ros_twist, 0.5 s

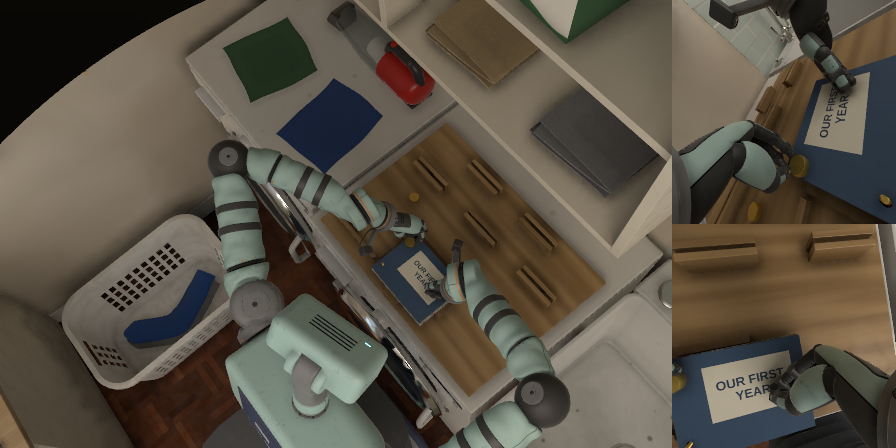R 424 91 911, -41 67 -62, 32 -53 -79, 0, tips 13 32 103, 18 41 105, 4 36 103. L 469 213 915, 2 0 -100, -83 56 -1, 0, tips 7 -39 100, 22 -52 106, 4 -46 103. Base. Camera 144 -268 2485, 13 36 -92, 78 -61 -13

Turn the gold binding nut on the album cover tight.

right_twist: {linear: {x: -0.001, y: 0.000, z: 0.000}, angular: {x: 0.00, y: 0.00, z: 0.00}}
right_gripper: {position: 0.000}
right_thumb: {thumb_x: 0.000, thumb_y: 0.000, thumb_z: 0.000}
right_index: {index_x: 0.000, index_y: 0.000, index_z: 0.000}
right_middle: {middle_x: 0.000, middle_y: 0.000, middle_z: 0.000}
left_twist: {linear: {x: -0.001, y: 0.000, z: 0.000}, angular: {x: 0.00, y: 0.00, z: 0.00}}
left_gripper: {position: 0.034}
left_thumb: {thumb_x: -0.004, thumb_y: 0.069, thumb_z: 0.018}
left_index: {index_x: 0.005, index_y: -0.050, index_z: 0.009}
left_middle: {middle_x: 0.000, middle_y: -0.042, middle_z: 0.011}
cmd_vel: {linear: {x: 0.000, y: 0.000}, angular: {z: 0.000}}
